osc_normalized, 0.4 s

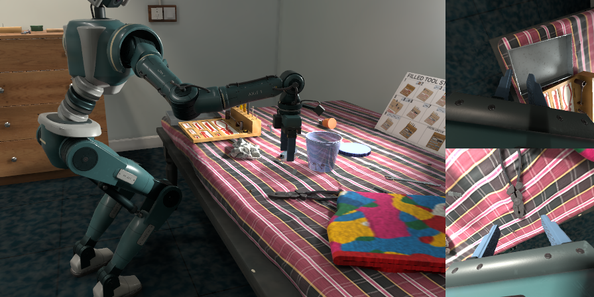R 271 -694 154, 0 0 -100, -58 -81 0, 78. L 459 314 181, 34 0 -94, 60 -77 22, 28. Base. Camera -592 -1440 575, 60 73 -34, 77 -64 0

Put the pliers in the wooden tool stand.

[0.051, -0.036, -0.222, 0.003, -0.005, -0.001, -0.09, 0.000, 0.000, 0.000, 0.000, 0.000, 0.000, 0.48, 0.000, 0.000, 0.000]
